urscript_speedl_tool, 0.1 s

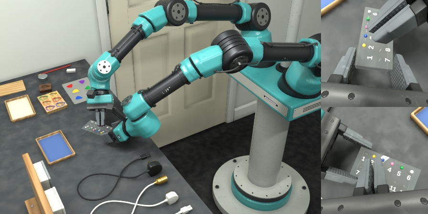R -251 937 1179, 3 72 -70, -100 1 -4, 5. L -214 964 1155, -74 54 41, 48 0 88, 60. Camera 1795, -2 59 80, 100 3 0

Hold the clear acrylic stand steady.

speedl(in_tool([-0.008, 0.000, 0.008, 0.00, 0.00, 0.00]), a=5) # right
rq_move(240) # right
speedl(in_tool([0.000, 0.000, 0.000, 0.00, 0.00, 0.00]), a=5) # left
rq_move(119) # left
